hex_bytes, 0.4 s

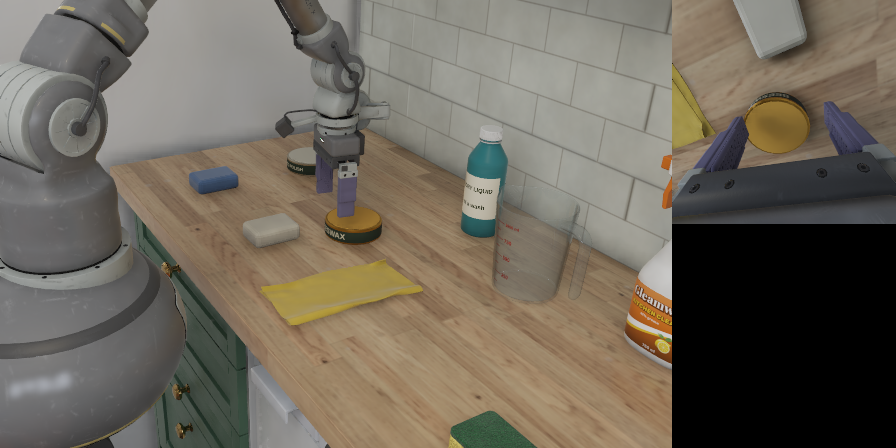R 12 529 1176, 0 100 0, -35 0 94, 94. Camera 593, 1 44 90, 100 -3 0

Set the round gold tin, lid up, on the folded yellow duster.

84E7839C3800800800000
